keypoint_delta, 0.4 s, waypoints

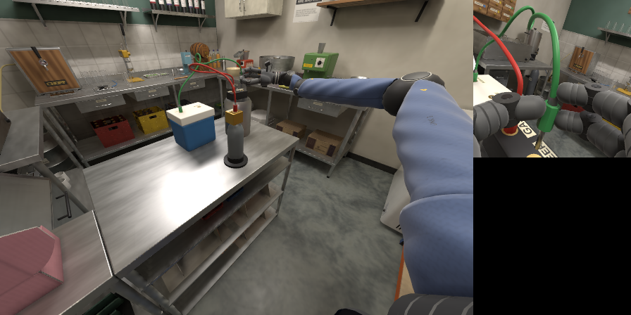R 19 168 960, -99 -2 15, 15 -25 96, 8, tips 0 -18 157, 15 13 162, -15 13 161. Base. Camera 1342, 0 60 80, 100 0 0

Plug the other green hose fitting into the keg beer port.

R501508503502498508499502492t500514493i500486492m500485492 B500500500
